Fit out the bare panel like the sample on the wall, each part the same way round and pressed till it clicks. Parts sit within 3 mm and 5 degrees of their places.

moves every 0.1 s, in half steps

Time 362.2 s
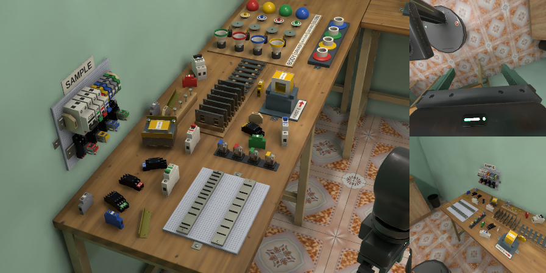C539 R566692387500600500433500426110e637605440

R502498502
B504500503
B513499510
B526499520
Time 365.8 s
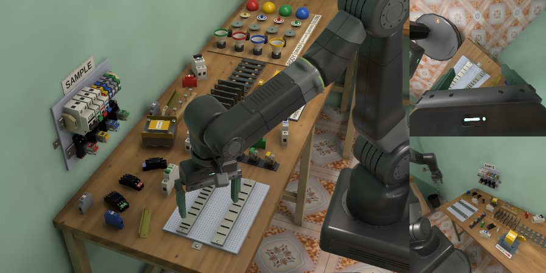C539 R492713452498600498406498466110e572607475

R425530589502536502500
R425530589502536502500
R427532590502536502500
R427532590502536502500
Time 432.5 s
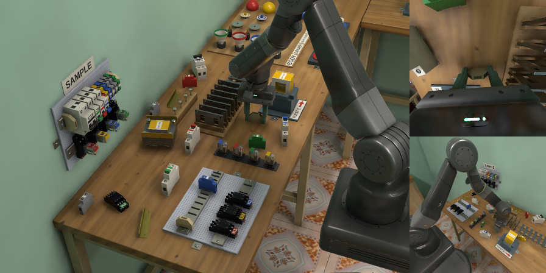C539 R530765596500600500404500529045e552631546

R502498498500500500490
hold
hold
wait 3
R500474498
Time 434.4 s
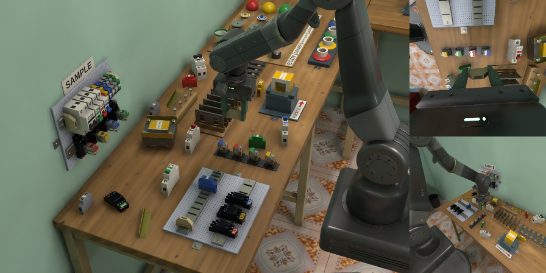C539 R510733554500600500406500535045e562611510

R448508392500506502500
R450528401500504502500
R456556414498504500500
R472582444498504500500
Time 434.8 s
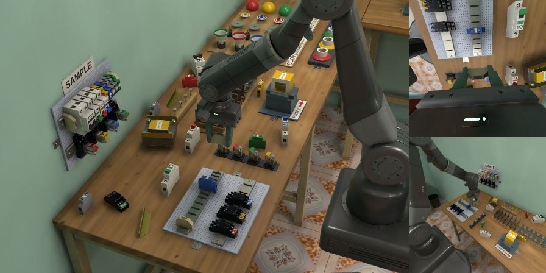C539 R500737534500600501408500538045e554613502

R487594473
R496574491
R500546498
R502520500
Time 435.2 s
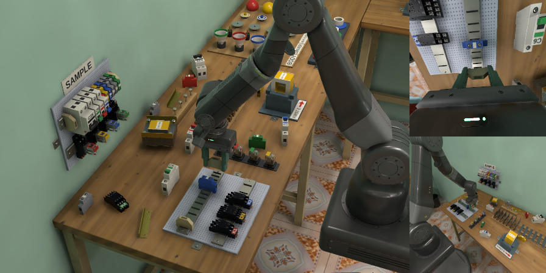C539 R497755529500600500408500540045e542620503

R502506500
hold
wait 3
R502498500
R502498502
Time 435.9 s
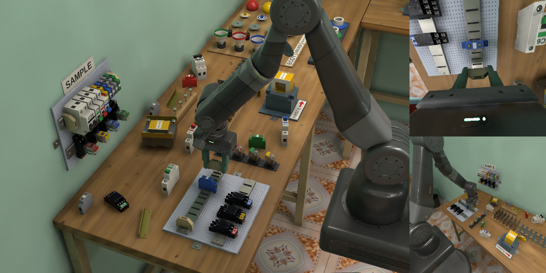C539 R497756529500600500408500540045e541620503

hold
hold
hold
R504512499
R504522499
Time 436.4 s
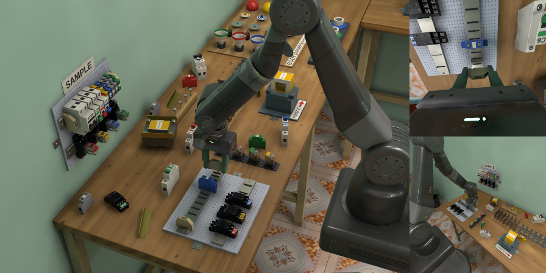C539 R498757529500600500408500540045e541621503

R502524500
R502522500
R502520500
R502518500
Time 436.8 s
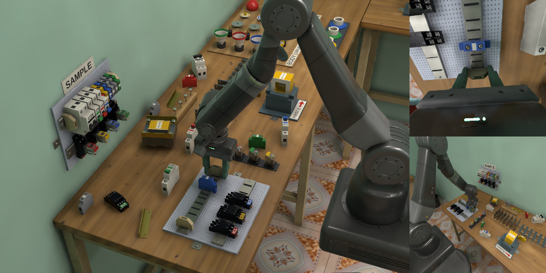C539 R498762529500600500408500540045e537623504

R502522500
R502528500
hold
hold
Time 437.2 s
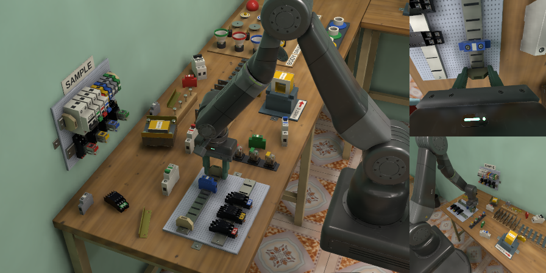C539 R498762529500600500408500540045e536624504

R502520500
R502510500
R502502500
R502494500
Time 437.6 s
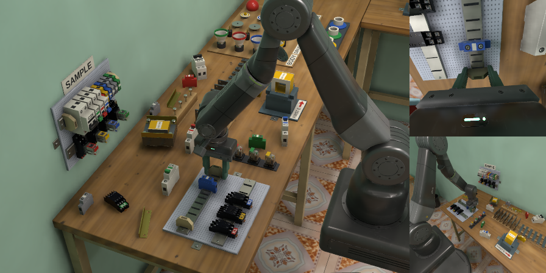C539 R498762529500600500408500540045e537623504

R502492500
hold
hold
R502494500502500500510
R502498500502500500508
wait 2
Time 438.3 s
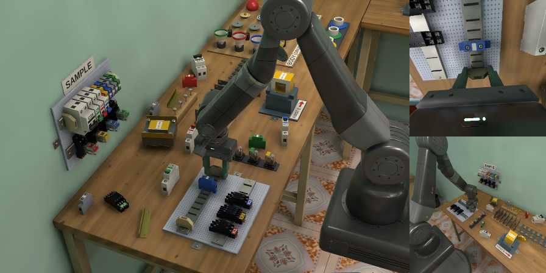C539 R498762529500600500408500540046e537623504

hold
hold
hold
hold
R502474498
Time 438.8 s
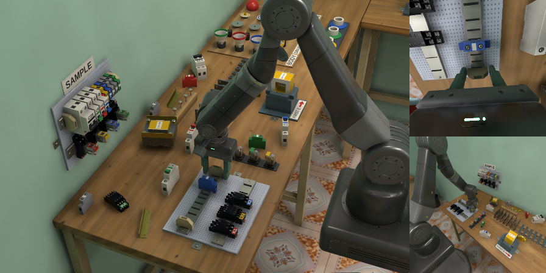C539 R498762529500600500408500540053e537623504

R500444498500498500500
R498412500500494500500
R492394498500488500540
R476402495500466500540
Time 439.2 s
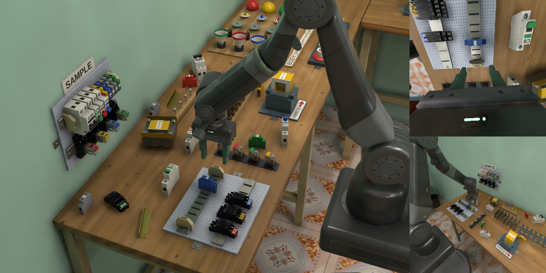C539 R497747529500600500407499537053e550615501

R461424492500440500540
R447460492500422500540
R441486490500414500537
R439500490500412498500
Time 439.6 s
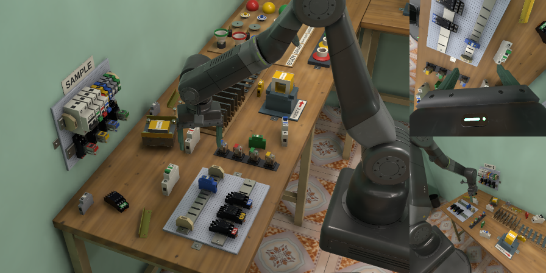C539 R487734527499600500401499489089e550614499

R441500489500412500500
R443500489498412500500
R443502491500414500500
R447518492500422500500
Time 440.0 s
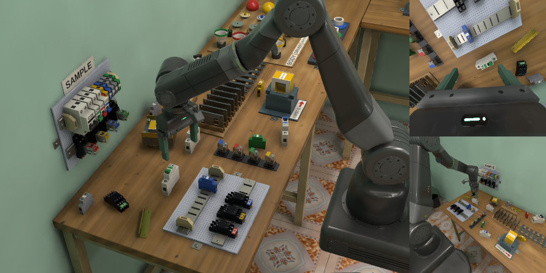C539 R472734524500600500436500423094e541620499

R457532492500434500500
R474536495500458502500
R490532498500482502500
R500518500
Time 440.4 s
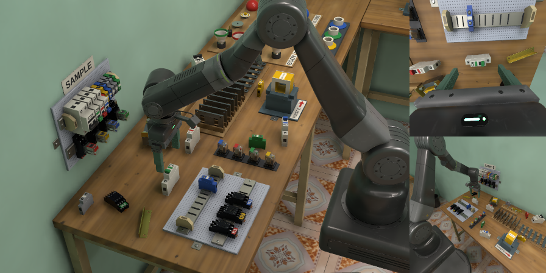C539 R465741523500600500465500407094e533625499

hold
hold
hold
hold
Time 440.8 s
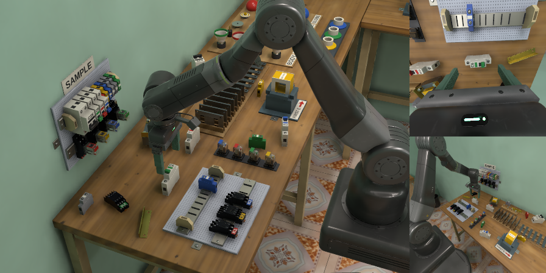C539 R465743523500600500465500406094e533625499

R502524498
R502550498
R502568498
R502572498
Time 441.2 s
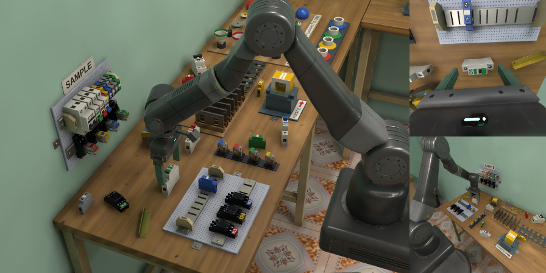C539 R465752523500600500465500406094e528630499

R504558499
R502538500500502500460
R502518500500502500460
R502506500500500502460
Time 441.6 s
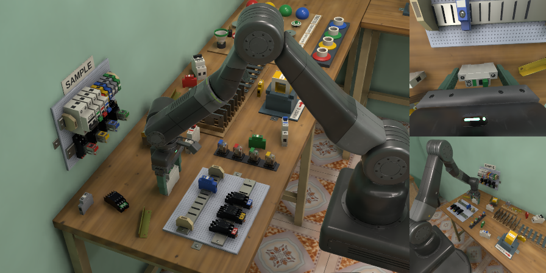C539 R465762523501600500464500407088e523635500

R502498500500500502460
R502498500500500500490
R502498500500500500490
R502498500500500500490
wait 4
R500474500
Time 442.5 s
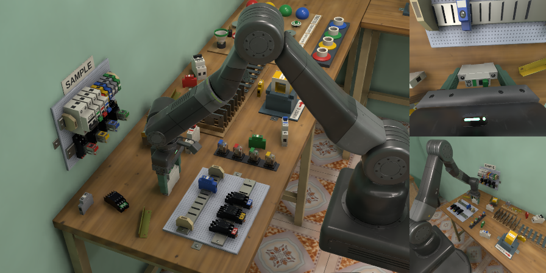C539 R466762523500600500464500407079e523635500

R502444500
R502412498500498500500
R505390497500494500500
R511388486500478500500
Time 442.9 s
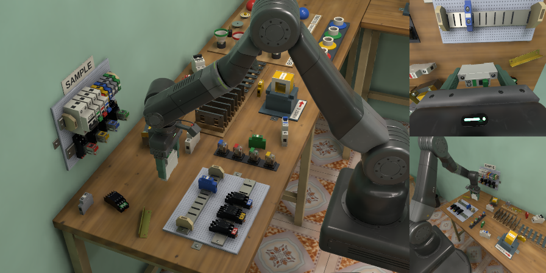C539 R466744522500600500466500406079e532626498

R518402473500460500500
R525436458500438500500
R533470447500420498500
R536490442500414498500
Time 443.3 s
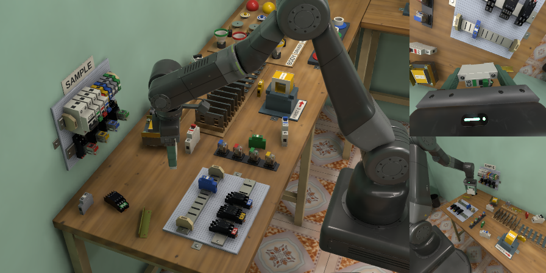C539 R470730515500600500503500400079e544618494

R536498442500414500500
R535500444500414500500
R535504446500414500500
R532528449500420500500
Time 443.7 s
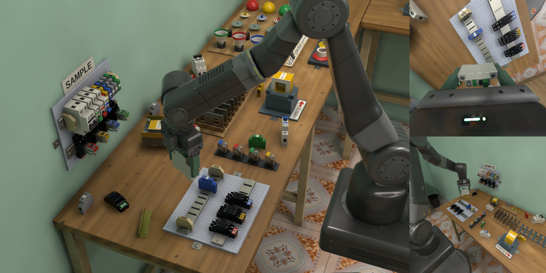C539 R478730501500600501571500429079e550614488

R529554455500432498500
R518580471500454498500
R509592487498478500500
R505574497
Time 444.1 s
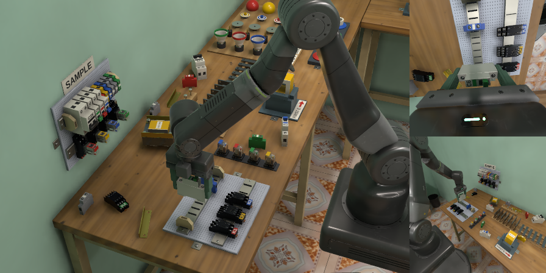C539 R482747494501600501591499459079e542619484

R504544499500498502500
R502518500
hold
hold
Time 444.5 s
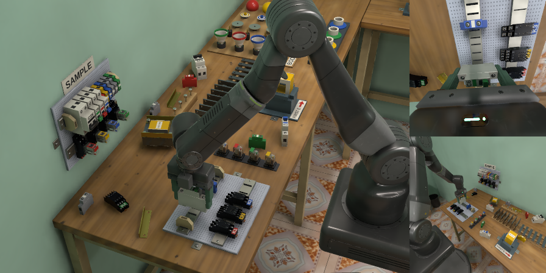C539 R482753494501600501592500460079e538621484

hold
R504510501
R504520501
R502522500
R502520500
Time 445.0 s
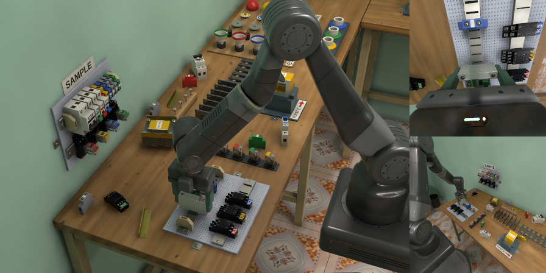C539 R483756494501600501592500460079e536623483

R502520500
R502518500
R502520500
R502526500
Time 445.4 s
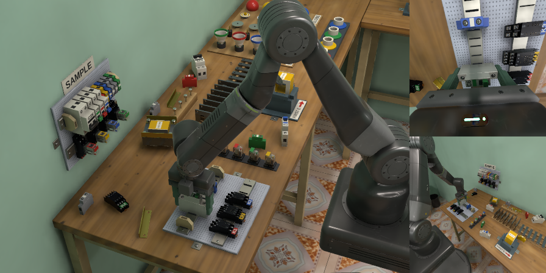C539 R483759494501600501592500460079e534625483

R502528500
hold
R502520500
R502510500
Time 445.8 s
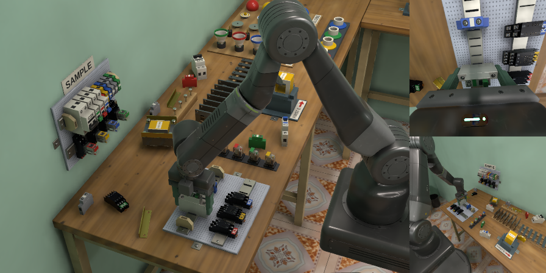C539 R483759494501600501592500460079e534625483

R502502500
R502494500
R502492500
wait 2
R502494500500502500510
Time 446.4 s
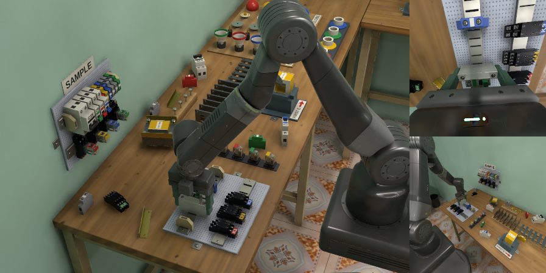C539 R483759494501600501592500460079e535624483

R502496500500502500508
hold
hold
R502500500500500500500
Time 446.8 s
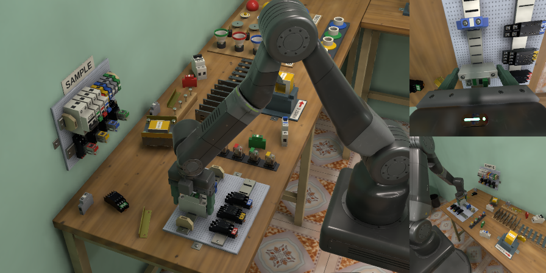C539 R482759494501600501591500459087e535624483

hold
R504500501
hold
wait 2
R502476500
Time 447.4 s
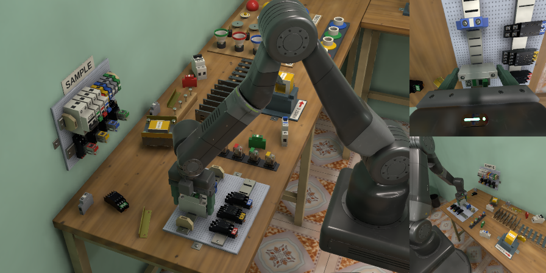C539 R483758494501600501591499460087e535624483

R502450500
R502418509500504500500
R502400523500512500507
R502412551500530500500
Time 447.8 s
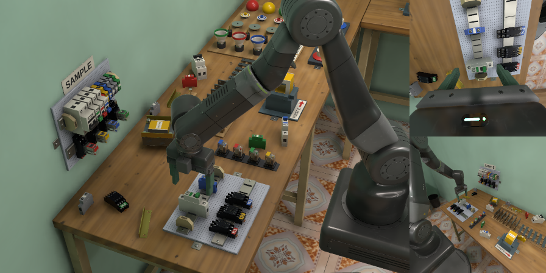C539 R483742496500600501590500456087e546617486

R500436582500548500500
R498468604500560500500
R496490613500566500500
R498500616500570500500
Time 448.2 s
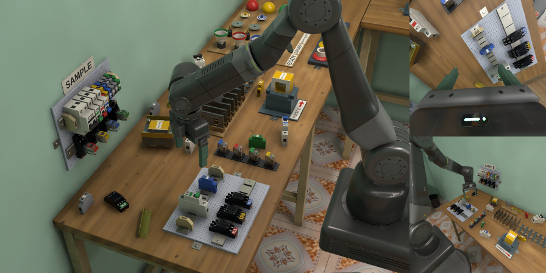C539 R481734521501600500557500418094e548615495

R500500616500570500500
R500498616500568500500
R498500616502568500500
R498500616502568500500
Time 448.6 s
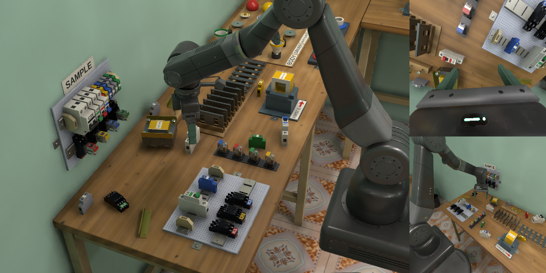C539 R480734547501600499507499400094e544619508

R499504612502566500500
R500518596502556500500
R500532575500544500500
R500536543500526500500
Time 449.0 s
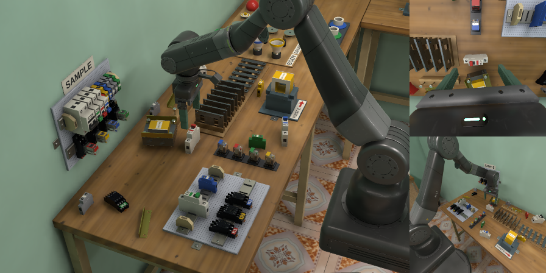C539 R479739567501600499468499405094e539625519

R501532516502510500500
R502518502
hold
hold
hold
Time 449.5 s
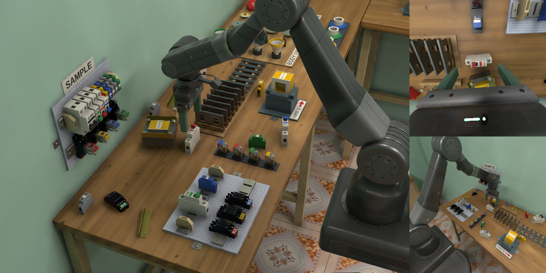C539 R479743568500600500466500406094e537628521

hold
hold
R501522496
R501548496
R501568496
